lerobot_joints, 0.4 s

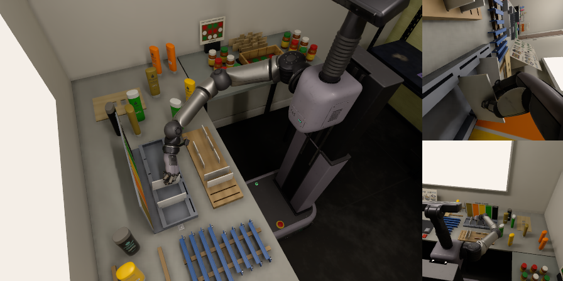R joints 70 33 98 67 -73 -37 -84, 638 -39 48, 51 7 -86, -2 100 7, 0, tips 13 34 104, 21 44 105, 5 45 105, -9 36 47. Torso joints 804. Base. Camera 677 472 955, -24 -55 -80, -92 39 1
{"j1.pos": 70.0, "j2.pos": 32.7, "j3.pos": 97.6, "j4.pos": 66.9, "j5.pos": -72.6, "j6.pos": -37.2, "j7.pos": -84.3, "grip.pos": 0, "thumb_x.pos": 12.9, "thumb_y.pos": 34.1, "thumb_z.pos": 103.9, "index_x.pos": 20.7, "index_y.pos": 44.2, "index_z.pos": 104.8, "middle_x.pos": 5.5, "middle_y.pos": 44.7, "middle_z.pos": 105.1, "ring_x.pos": -8.7, "ring_y.pos": 35.7, "ring_z.pos": 47.0, "t1.pos": 804.1, "forward.pos": 0.0, "left.pos": 0.0, "turn_left.pos": 0.0}

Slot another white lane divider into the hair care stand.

{"j1.pos": 69.3, "j2.pos": 33.0, "j3.pos": 98.0, "j4.pos": 67.1, "j5.pos": -72.1, "j6.pos": -36.8, "j7.pos": -85.1, "grip.pos": 0, "thumb_x.pos": 18.3, "thumb_y.pos": 67.2, "thumb_z.pos": 83.9, "index_x.pos": 16.3, "index_y.pos": 29.2, "index_z.pos": 96.6, "middle_x.pos": 3.5, "middle_y.pos": 27.6, "middle_z.pos": 94.2, "ring_x.pos": -8.6, "ring_y.pos": 35.7, "ring_z.pos": 46.9, "t1.pos": 804.1, "forward.pos": 0.1, "left.pos": 0.0, "turn_left.pos": 0.0}
